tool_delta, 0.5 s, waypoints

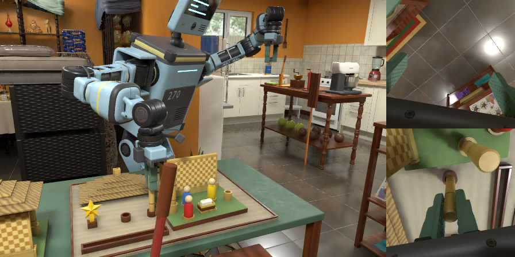R -113 361 764, 0 100 -1, 52 -1 -86, 15. L 378 20 1456, 0 100 0, 52 0 85, 110. Base. Camera 467, 0 25 97, 100 -2 0

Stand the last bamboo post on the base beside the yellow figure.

R516505392500500501485 B500500500
